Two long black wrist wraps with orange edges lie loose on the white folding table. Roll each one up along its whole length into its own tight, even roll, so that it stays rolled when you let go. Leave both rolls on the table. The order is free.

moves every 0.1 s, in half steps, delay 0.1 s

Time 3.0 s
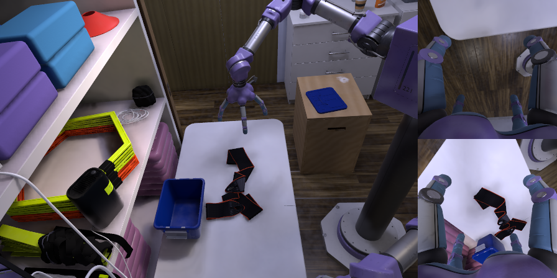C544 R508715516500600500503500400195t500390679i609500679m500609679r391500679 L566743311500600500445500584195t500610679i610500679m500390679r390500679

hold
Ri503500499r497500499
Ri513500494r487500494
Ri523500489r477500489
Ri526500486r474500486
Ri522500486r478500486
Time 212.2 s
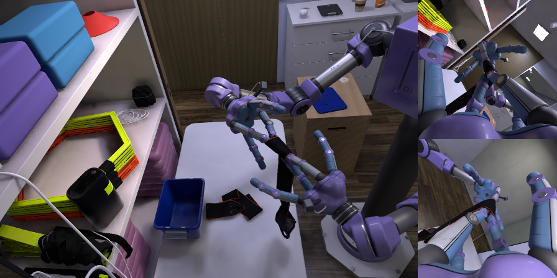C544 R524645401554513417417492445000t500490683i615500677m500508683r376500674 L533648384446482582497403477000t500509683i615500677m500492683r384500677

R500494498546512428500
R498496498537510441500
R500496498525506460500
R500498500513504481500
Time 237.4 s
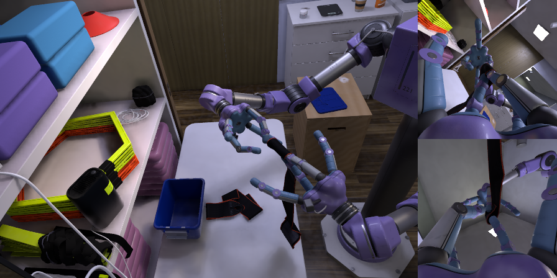C544 R517655408554514417561426528020t500480679i646500657m500520679r354500657 L533648385446482582497403477000t500509683i615500677m500492683r384500677

hold
hold
hold
hold
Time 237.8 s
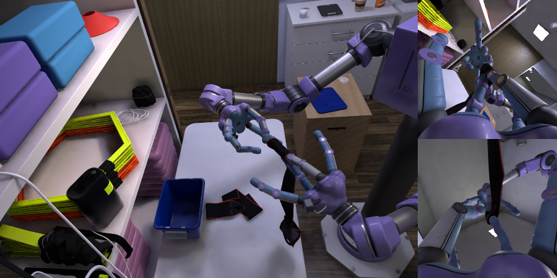C544 R517655408554514417561426528020t500480679i646500657m500520679r354500657 L533648385446482582497403477000t500509683i615500677m500492683r384500677

hold
hold
hold
hold
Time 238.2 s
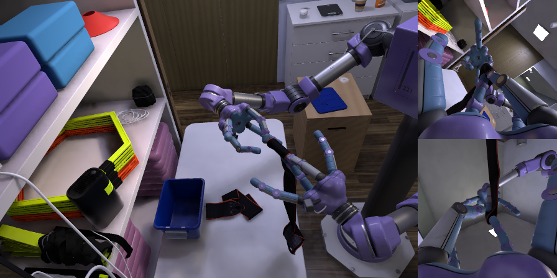C544 R517655408554514417561426528020t500480679i646500657m500520679r354500657 L533648385446482582497403477000t500509683i615500677m500492683r384500677

hold
hold
hold
hold
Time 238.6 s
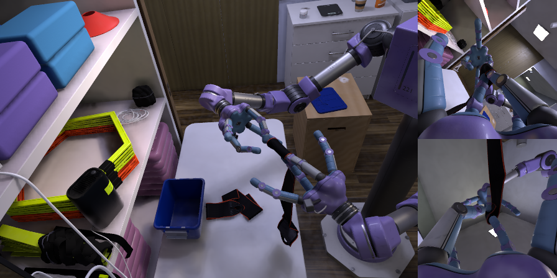C544 R517655408554514417561426528020t500480679i646500657m500520679r354500657 L533648385446482582497403477000t500509683i615500677m500492683r384500677

hold
hold
hold
hold
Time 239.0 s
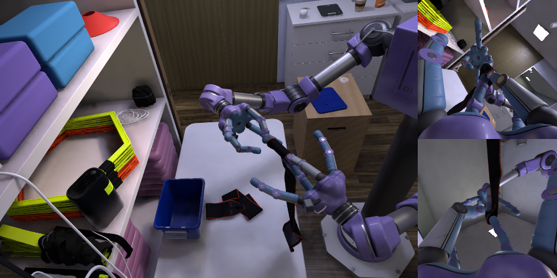C544 R517655408554514417561426528020t500480679i646500657m500520679r354500657 L533648385446482582497403477000t500509683i615500677m500492683r384500677

hold
hold
hold
hold
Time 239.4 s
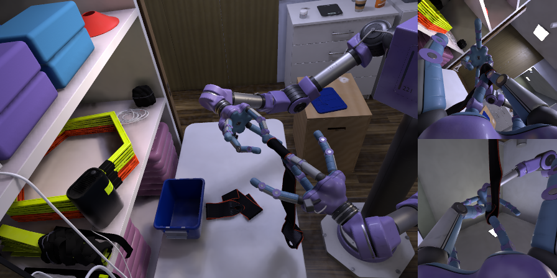C544 R517655408554514417561426528020t500480679i646500657m500520679r354500657 L533648385446482582497403477000t500509683i615500677m500492683r384500677

hold
hold
hold
hold
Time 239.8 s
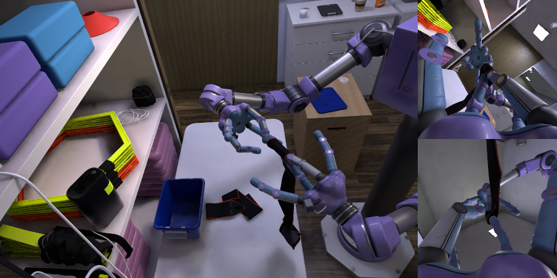C544 R517655408554514417561426528020t500480679i646500657m500520679r354500657 L533648385446482582497403477000t500509683i615500677m500492683r384500677

hold
hold
hold
hold
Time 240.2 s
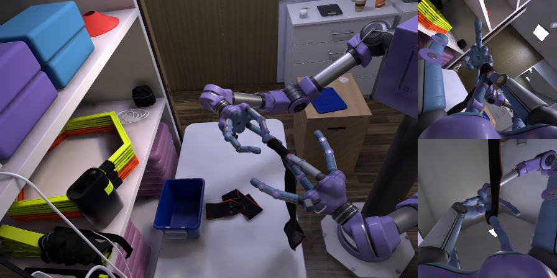C544 R517655408554514417561426528020t500480679i646500657m500520679r354500657 L533648385446482582497403477000t500509683i615500677m500492683r384500677

hold
hold
hold
hold
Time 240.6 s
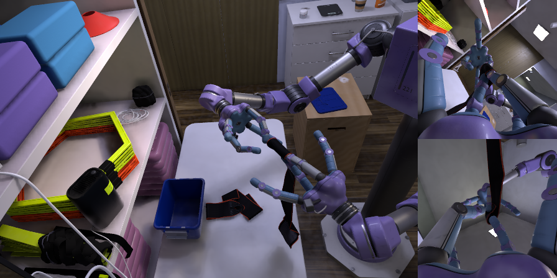C544 R517655408554514417561426528020t500480679i646500657m500520679r354500657 L533648385446482582497403477000t500509683i615500677m500492683r384500677

hold
hold
hold
hold
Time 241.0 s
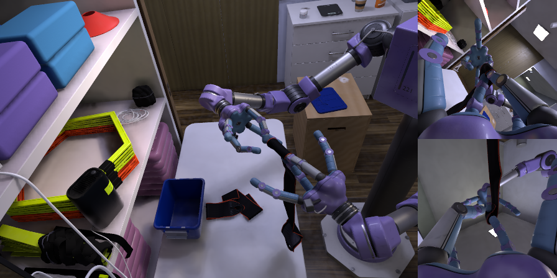C544 R517655408554514417561426528020t500480679i646500657m500520679r354500657 L533648385446482582497403477000t500509683i615500677m500492683r384500677

hold
hold
hold
hold
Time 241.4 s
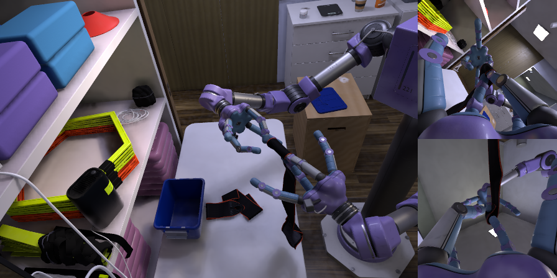C544 R517655408554514417561426528020t500480679i646500657m500520679r354500657 L533648385446482582497403477000t500509683i615500677m500492683r384500677

hold
hold
hold
hold
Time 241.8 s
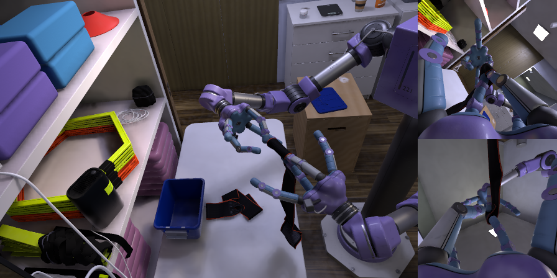C544 R517655408554514417561426528020t500480679i646500657m500520679r354500657 L533648385446482582497403477000t500509683i615500677m500492683r384500677

hold
hold
hold
hold
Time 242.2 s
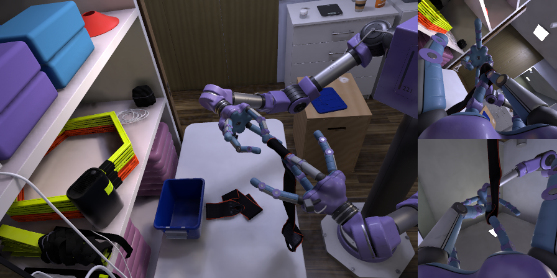C544 R517655408554514417561426528020t500480679i646500657m500520679r354500657 L533648385446482582497403477000t500509683i615500677m500492683r384500677

hold
hold
hold
hold
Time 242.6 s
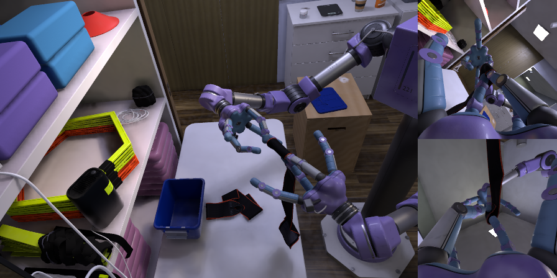C544 R517655408554514417561426528020t500480679i646500657m500520679r354500657 L533648385446482582497403477000t500509683i615500677m500492683r384500677

hold
hold
hold
hold
